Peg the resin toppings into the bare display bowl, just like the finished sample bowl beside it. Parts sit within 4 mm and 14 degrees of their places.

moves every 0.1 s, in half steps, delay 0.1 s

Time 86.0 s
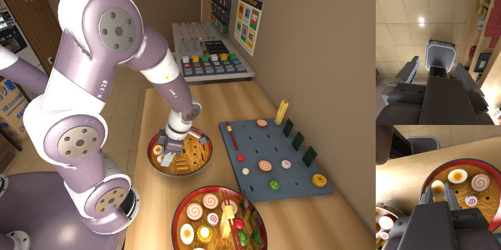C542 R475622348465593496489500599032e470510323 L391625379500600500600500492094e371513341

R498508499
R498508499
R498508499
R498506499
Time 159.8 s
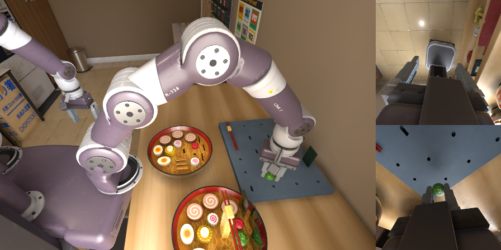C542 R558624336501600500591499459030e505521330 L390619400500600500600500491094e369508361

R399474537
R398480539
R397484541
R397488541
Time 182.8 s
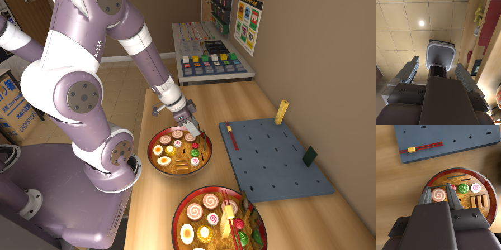C542 R503614377544590504510500401039e460503343 L390619400500600500600500491094e369509360

hold
hold
hold
R500498500
hold
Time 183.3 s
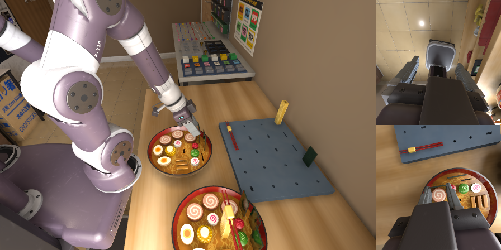C542 R503614377544590504510500401039e460503343 L390619400500600500600500491094e369509360

hold
hold
R498500499501500498510
R498500499501500498507
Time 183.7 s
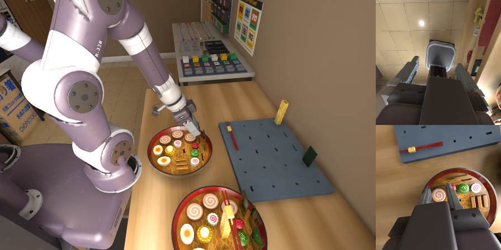C542 R503614377544590504510500401039e460503343 L390619400500600500600500491094e369509360

R500498500500500500500
R500498500
R499492497
R497476496
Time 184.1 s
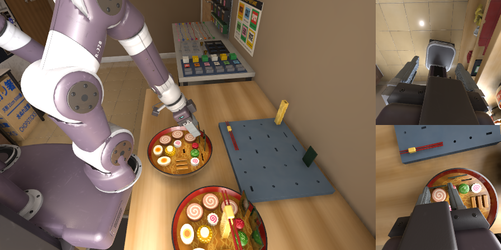C542 R503614377544590504510500401046e460503343 L390619401500600500600500491094e369509360

R497456496
R498440499
R508440502
R533458511
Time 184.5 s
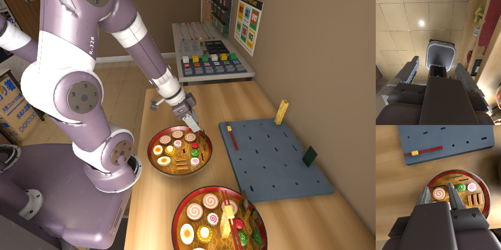C542 R503604377545589505510500401046e456497336 L390619400500600500600500491094e369509360

R560478520499500497500
R584488531500500496500
R597490536501500494497
R601490536501500494497
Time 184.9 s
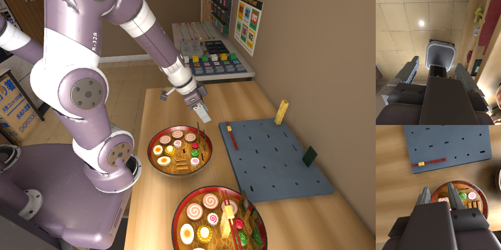C542 R518599382546589505510500401043e463499342 L390619400500600500600500491094e369509360

R601492536501500494500
R601492536501500494500
R601494536500500491500
R603494537
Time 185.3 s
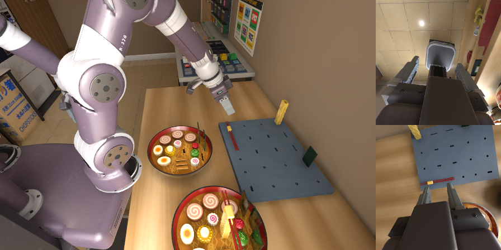C542 R540598391548587505510500401043e476504351 L390619401500600500600500491094e369509360

R600494538502500492500
R600496538502500492500
R598498537502498492500
R599498535
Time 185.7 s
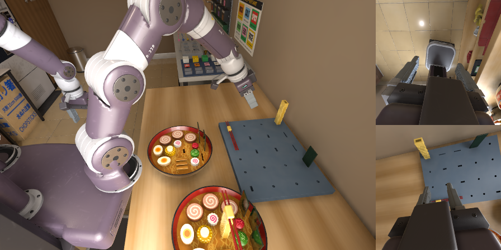C542 R560598399552586505510500401043e486511357 L390619401500600500600500491094e369509360

R601498536502500492500
R598500537500500491500
R592502536502500492500
R578508528501500494500
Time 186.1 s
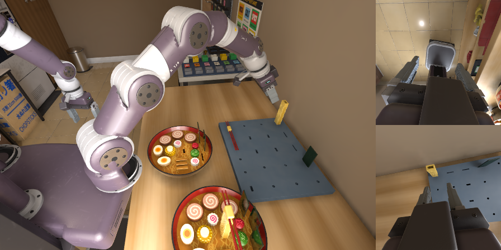C542 R582598407555584505510500401043e499525363 L390619401500600500600500491094e369509360

R555514520501500494500
R527520508
R506518501
R498510499
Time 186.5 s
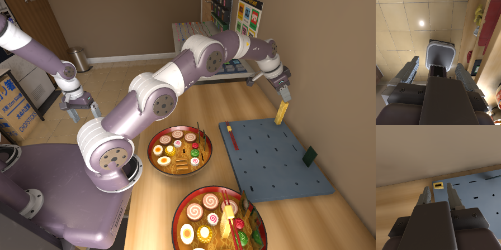C542 R595603412557582506510500401043e507540368 L390619401500600500600500491094e369509360

hold
hold
hold
hold
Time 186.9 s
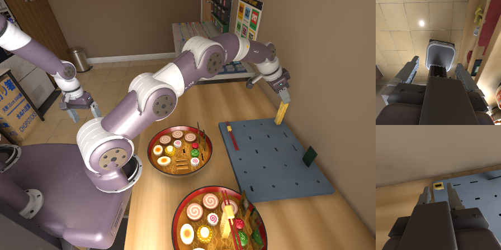C542 R595604412557582506510500401043e507540368 L390619401500600500600500491094e369509360

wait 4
R497496498
hold
hold
R498510499500498500500e500516500 Le497508494
R498524499
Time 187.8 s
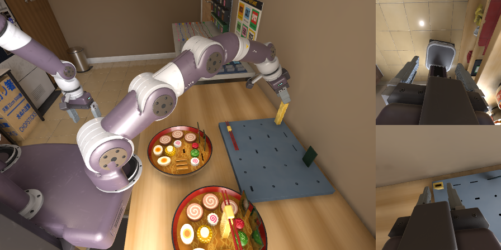C542 R594603412557582506510500401043e507540368 L390619401500600500600500491094e369509360

R498536499
R498540499
R498536499
R498522499
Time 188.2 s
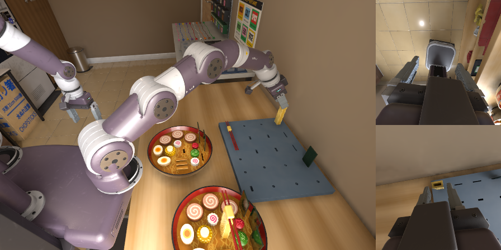C542 R594611412557582506511500401043e508544368 L390619400500600500600500491094e368510359

R497508498
hold
hold
R498496499500500500460
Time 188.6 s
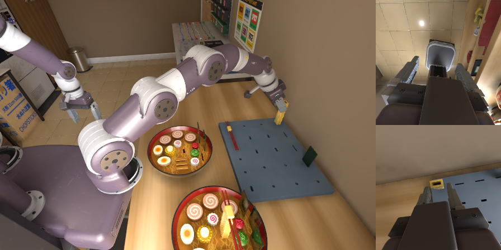C542 R594615412557582506511500401043e509546369 L390619400500600500600500491094e368510359

R499496497500500500460
R499498497500500500473
hold
R497494498
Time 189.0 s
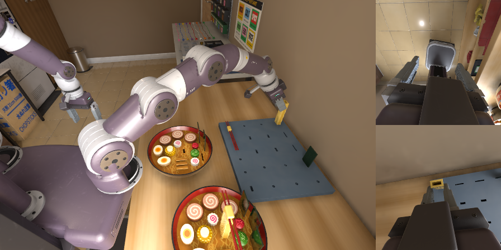C542 R594615412557582506511500401027e509546369 L390619401500600500600500491094e368510359

R497478498
R495456497
R483430493
R467416489
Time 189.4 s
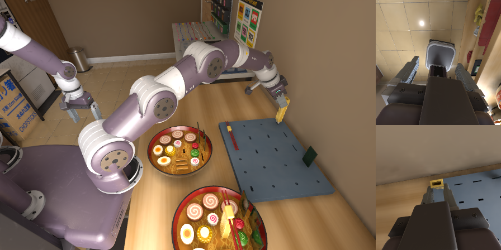C542 R594609412557582506511500401027e508543368 L390619401500600500600500491094e368510359

R445414483
R428424478
R414434473
R408446469
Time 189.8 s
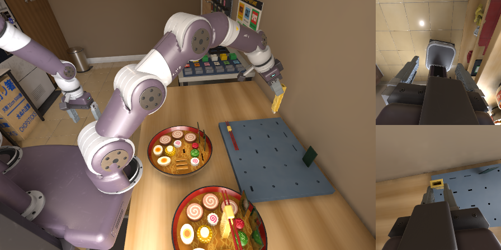C542 R582591408558581507511500401027e499526363 L390619401500600500600500491094e368510359

R405454469
R403460468
R399466468
R397470467
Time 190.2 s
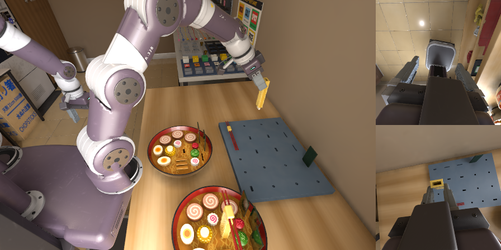C542 R561582402558581507511500401027e483510355 L390619401500600500600500491094e368510359

R397474467
R397478467
R395482466
R395486466
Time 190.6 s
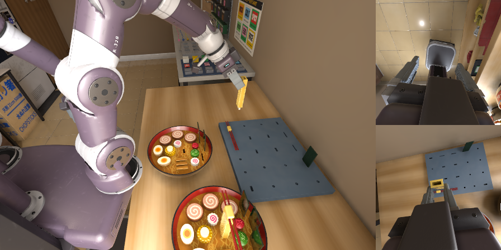C542 R539577395558581507512500401027e467501344 L390619401500600500600500491094e368510359

R395490466
R395494466499502502500
R395498466e457486446
R395506466
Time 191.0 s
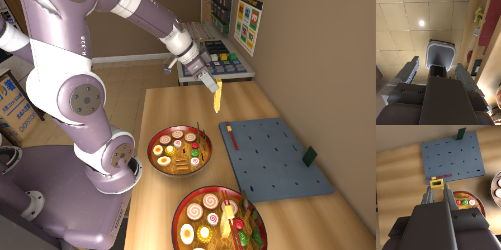C542 R513575387558581506511500401027e451496329 L390619400500600500600500491094e369510360

R397516467
R400524469
R412538473
R429550479
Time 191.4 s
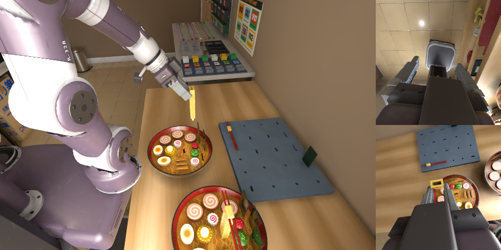C542 R493580380558581506511500401027e448496319 L390619400500600500600500491094e369509360

R458546488
R482536495501500503500
R494520499
hold
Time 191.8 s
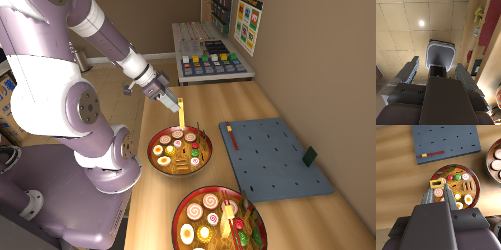C542 R487588378557582506511500401027e449497321 L390619400500600500600500491094e369509360

hold
hold
B496500500
B484499501
R498498495 B471497501
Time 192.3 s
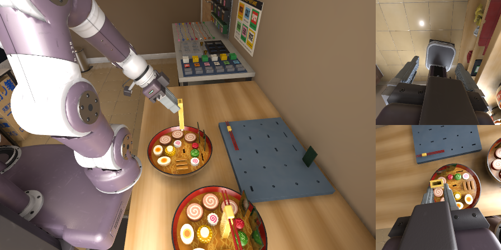C542 R487588378557582506511500401027e449497319 L390619400500600500600500491094e368509357

B467497501
B474498501
B488499501
hold
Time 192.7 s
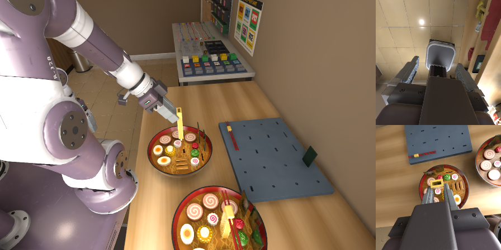C542 R487588364557582507511501401027e449497309 L390618386500600501600500491094e368509347

hold
hold
hold
hold
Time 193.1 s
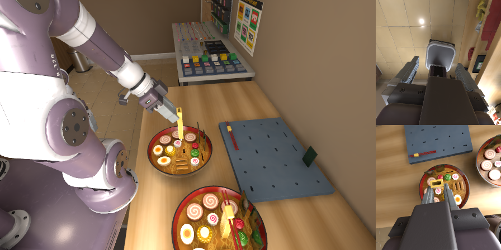C542 R487588366557582506511500401027e449497309 L390619388500600500600500491094e368509347

hold
hold
hold
R498502499 L500502500
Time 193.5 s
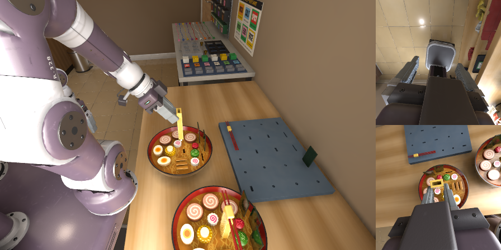C542 R487588365557582507511500401027e449497309 L390619387500600500600500491094e368509346

R499510497e500512500 L499510497e500512500
R499514497e499518497 L499516497e498518499
R500508500e499514497 L498510499
hold
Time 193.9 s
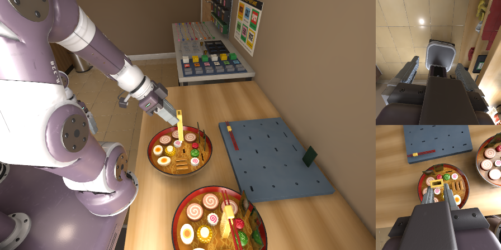C542 R487590365557582507511500401027e449499309 L390621387500600500600500491094e368512346

hold
R504502489
R509510480
R508522482e502496508
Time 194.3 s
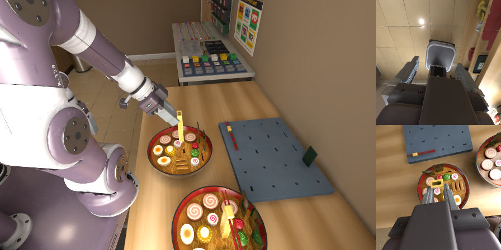C542 R487591365557582507511500401027e449499308 L390621387500600500600500491094e368512346

R505532487e504496525
R501530494e505500528
R498522499e504502518
R498510499e501502510
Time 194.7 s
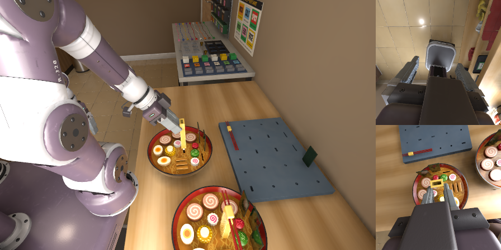C542 R489597362557582506511500401027e449499312 L390621387500600500600500491094e369512347

Re502500501
hold
hold
hold
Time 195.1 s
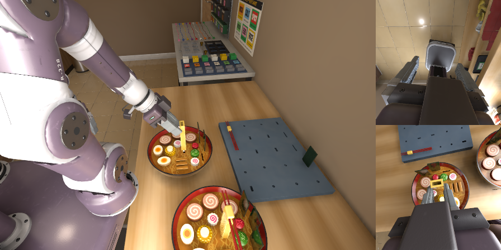C542 R488599362557582506511500401027e449499313 L390621387500600500600500491094e368512347

hold
hold
R502500501
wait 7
R497500496
R497504496
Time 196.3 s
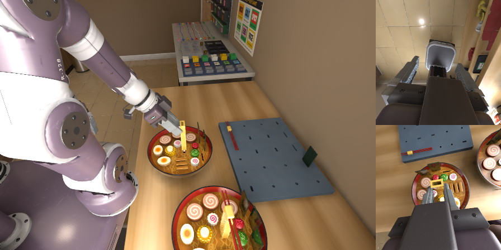C542 R489599362557582506511500401027e449499314 L390621387500600500600500491094e368512347

R499508497
R498508499
R498510499
R498510499501500498500
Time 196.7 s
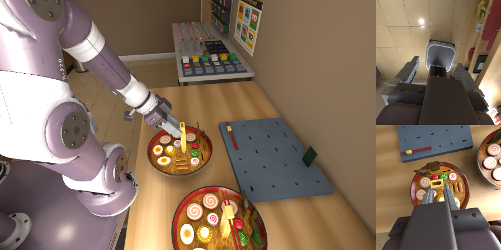C542 R489601362557582506511500401027e449500315 L390621387500600500600500491094e368512347

R498508499
R498508499
R500508500
R500506500
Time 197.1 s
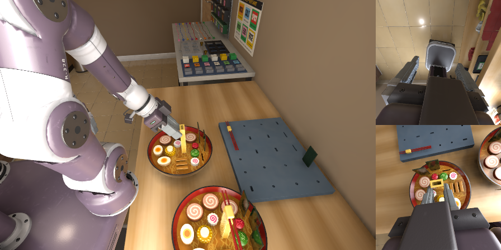C542 R488603362557582507511500401027e450500317 L390621387500600500600500491094e368512347

hold
R499502497
hold
hold
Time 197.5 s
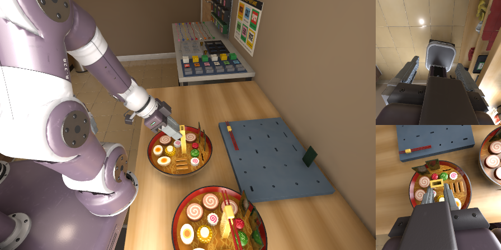C542 R488603362558581507511500401027e450501318 L389621387500600500600500491094e368512347

R500498500500500500500
hold
hold
hold
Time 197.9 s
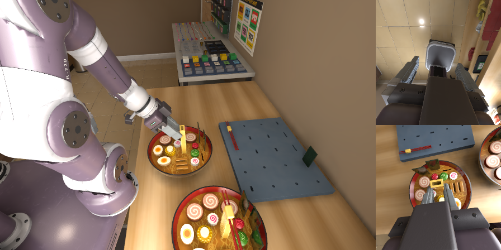C542 R489603362558581507511500401027e450501317 L390621387500600500600500491094e368512347

R498500499500500500510
R500500500500500500507
hold
R499498497
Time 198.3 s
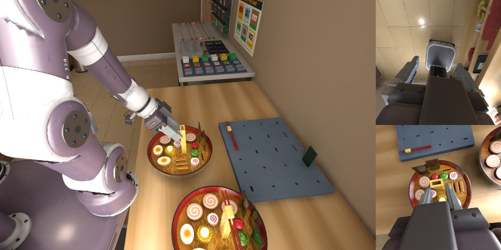C542 R489604362558581507511500401034e450501318 L390621387500600500600500491094e368512347

R499494497
R498482499
R498466499e497484477 Le500502500
R499450497499500502500
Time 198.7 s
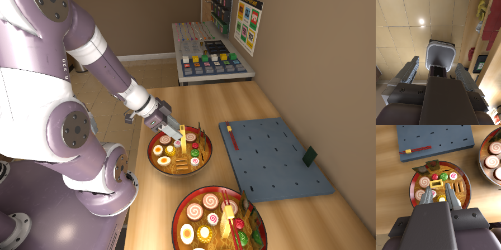C542 R488601362558581507511500401034e449499315 L390621387500600500600500491094e368512347

R505444496
R530464496499500502500
R560486495499500502522
R584500494500502504500
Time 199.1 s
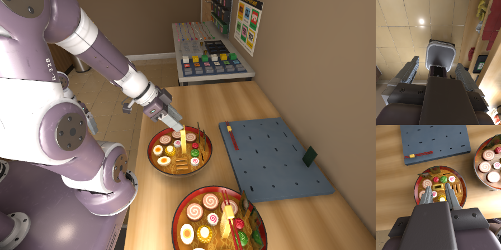C542 R491592361557582507511500401034e448497309 L389621387500600500600500491094e368512347

R600506494499502506500
R603508492499500506500
R602510491500500504500
R603510492500500504500
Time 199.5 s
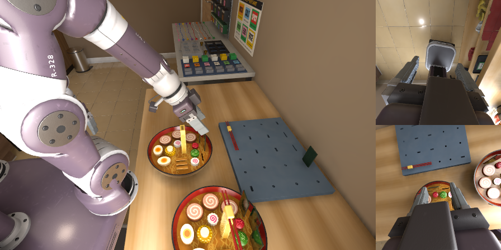C542 R511594361552585506511500401056e452497316 L390621387500600500600500491094e368512347

R603512492500500504500
R601512492498500503500
R599512491498500503500
R601512492500500504500
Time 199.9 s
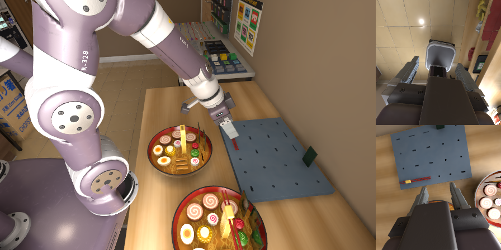C542 R533597359548588505511500401056e466499324 L390621387500600500600500491094e368512347

R602514491500500504500
R602516491500500504500
R601516492500500504500
R600516494499500506500
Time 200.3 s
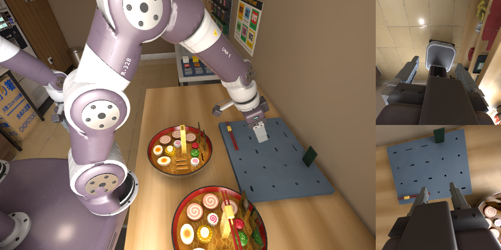C542 R556600358543590505511500401056e483505329 L390621387500600500600500491094e368512347

R598518493500500504500
R598520493500500504500
R598520493500500504500
R596522492500500504500
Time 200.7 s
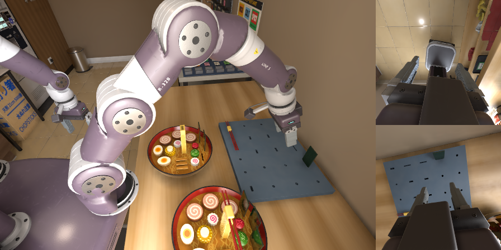C542 R578604357538592504511500401056e500517331 L390621387500600500600500491094e368512347

R592526492500500504500
R573530493501500503500
R551532494
R526530499500500500500
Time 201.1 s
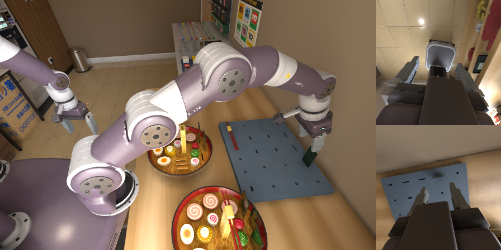C542 R598610356533594504511500401056e515535332 L390621387500600500600500491094e368512347

R507526499
R498516499
R498504499
hold
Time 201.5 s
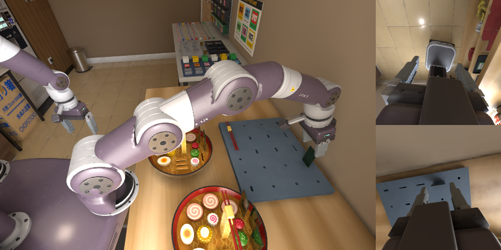C542 R601616356533594504511500401056e519542333 L390621387500600500600500491094e368512347

hold
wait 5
R495498497
hold
R497496498
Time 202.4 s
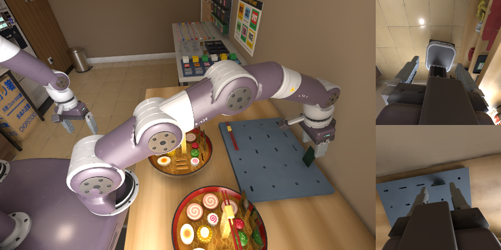C542 R601616356533594504511500401056e518541333 L390621387500600500600500491094e368512347

hold
hold
R498510499 Le497506494
R498520499
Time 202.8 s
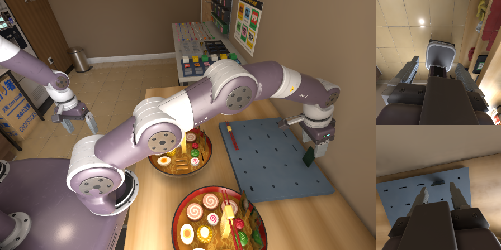C542 R601616356533594504511500401056e519542333 L390621387500600500600500491094e368512346

R498528499
R498530499
R498528499
R498516499
